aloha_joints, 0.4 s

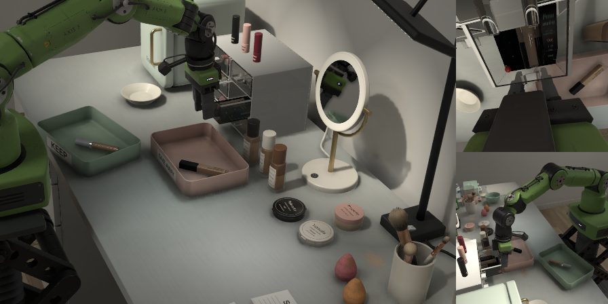R joints -20 68 -11 55 -12 50 27, 567 165 80, 11 0 -99, 0 -100 0, 37. Torso joints 212. Camera -147 -1313 968, 40 75 -52, 90 -44 5
[-0.354, 1.194, -0.184, 0.955, -0.211, 0.876, 0.467, 0.39, 0.212]

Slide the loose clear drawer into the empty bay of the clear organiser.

[-0.319, 1.286, -0.150, 0.738, -0.204, 1.004, 0.464, 0.53, 0.212]
